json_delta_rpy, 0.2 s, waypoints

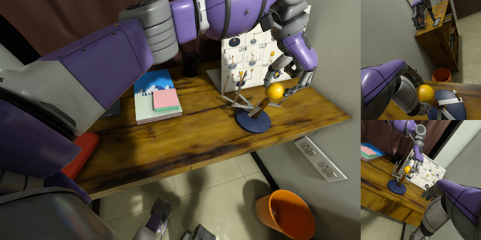R 400 -336 200, 21 15 -97, 79 56 26, 96, tips 15 -12 123, 21 106 124, 4 106 125, -13 107 122. L 584 -69 169, 0 0 -100, 9 100 0, 41, tips 15 -19 124, 23 -74 126, 6 -75 125, -10 -42 56. Base. Head 30 55. Camera 182 36 418, 50 29 -82, 50 -87 0

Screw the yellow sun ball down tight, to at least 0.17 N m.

{"right": {"position": {"x": 0.4, "y": 0.8, "z": 0.7}}, "left": {"rotation": {"roll": 0.0, "pitch": 0.0, "yaw": -17.0}, "grip": 0.28, "thumb": {"thumb_x": 0.0, "thumb_y": -7.0, "thumb_z": -1.0}, "index": {"index_x": 0.0, "index_y": 4.0, "index_z": -1.0}, "middle": {"middle_x": 0.0, "middle_y": 4.0, "middle_z": -1.0}, "ring": {"ring_x": 0.0, "ring_y": -0.6, "ring_z": -0.7}}, "base": {"forward": -0.3, "left": 0.0, "turn_left": 0.0}, "head": {"pan": -0.4, "tilt": 0.0}}
